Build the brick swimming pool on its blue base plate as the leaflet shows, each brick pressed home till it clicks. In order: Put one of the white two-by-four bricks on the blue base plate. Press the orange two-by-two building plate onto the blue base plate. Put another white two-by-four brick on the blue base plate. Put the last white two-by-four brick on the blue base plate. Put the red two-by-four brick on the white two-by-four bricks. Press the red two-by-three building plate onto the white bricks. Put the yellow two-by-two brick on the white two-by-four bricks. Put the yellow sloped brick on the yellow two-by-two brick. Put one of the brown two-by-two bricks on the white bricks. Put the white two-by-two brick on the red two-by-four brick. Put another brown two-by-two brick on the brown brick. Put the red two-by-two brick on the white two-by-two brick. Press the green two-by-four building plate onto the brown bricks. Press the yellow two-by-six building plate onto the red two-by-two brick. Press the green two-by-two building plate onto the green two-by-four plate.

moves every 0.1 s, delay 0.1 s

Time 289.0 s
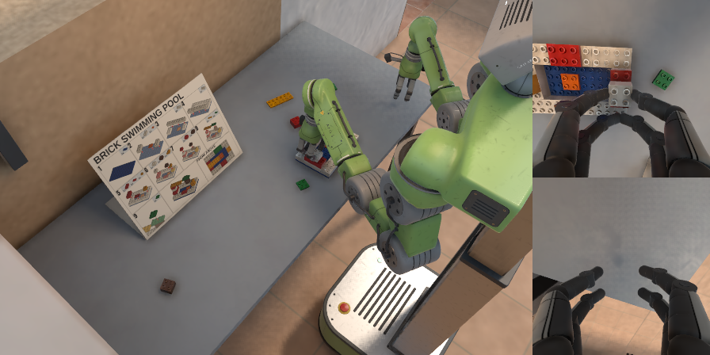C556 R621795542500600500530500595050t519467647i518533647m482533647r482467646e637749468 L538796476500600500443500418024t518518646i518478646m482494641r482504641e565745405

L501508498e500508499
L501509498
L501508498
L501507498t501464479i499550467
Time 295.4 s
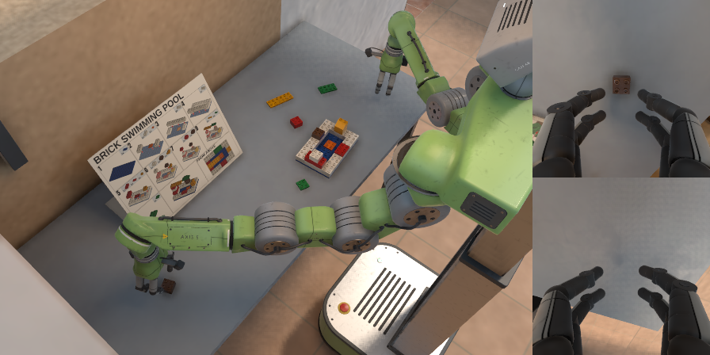C556 R606795549500600500530500595050t519467647i518533647m482533647r482467646e631747477 L430798373500600500471500404045t518530646i518469647m482469646r482530646e507735374

L501520500
L501516500
L501510500
L501505500
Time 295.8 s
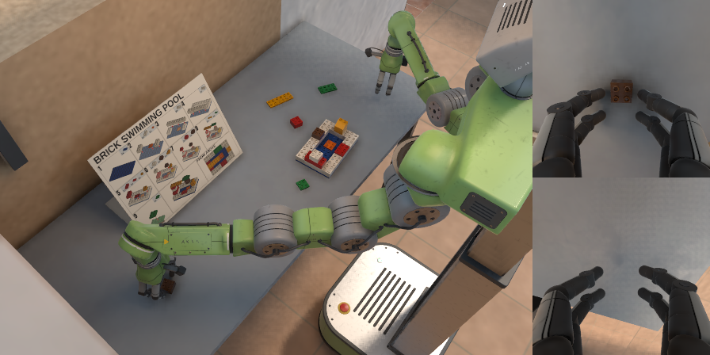C556 R606795549500600500530500595050t519467647i518533647m482533647r482467646e631747477 L430807373501600500471501404045t518530646i518469647m482469646r482530646e507738374

hold
hold
Lt500498500i500503500m500502500r500498500
Lt500492500i500508500m500508500r500493500
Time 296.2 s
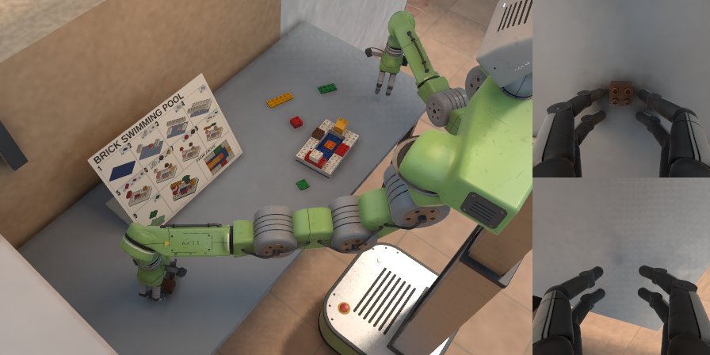C556 R606795549500600500530500595050t519467647i518533647m482533647r482467646e631747477 L430808373500600500471500404044t518530646i518470647m482469646r482530646e507738374

Lt500489500i500512500m500511500r500489500
Lt500489500i500512500m500511500r500489500
Lt500490500i500511500m500511500r500489500
Lt500498499i500505498m500502499r500498499
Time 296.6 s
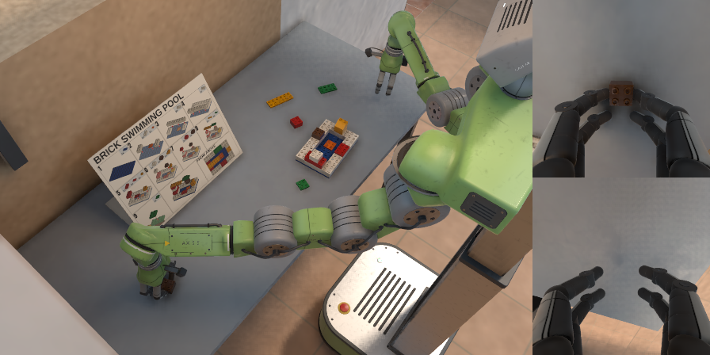C556 R606795549500600500530500595050t519467647i518533647m482533647r482467646e631747477 L430808373500600500471500404027t518521647i518478648m482481646r482518646e507738374

Lt500492496i500513494m500508496r500493496
Lt500487493i500522490m500514493r500487493
Lt500485494m500515494r500486494
Lt500483494i500522492m500511496r500489496
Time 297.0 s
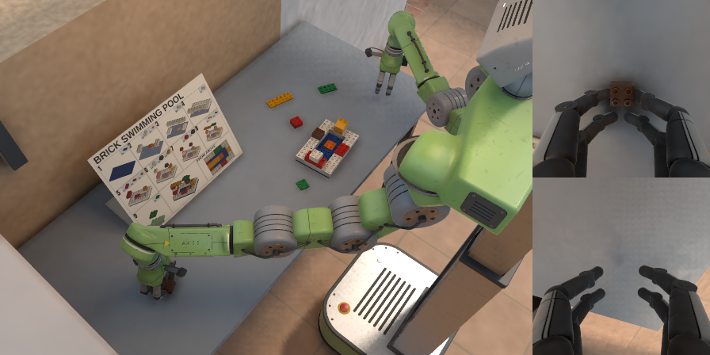C556 R606795549500600500530500595050t519467647i518533647m482533647r482467646e631747477 L430808373500600500471500404026t518521646i518479646m482493641r482507641e507738374

hold
hold
hold
L501493500
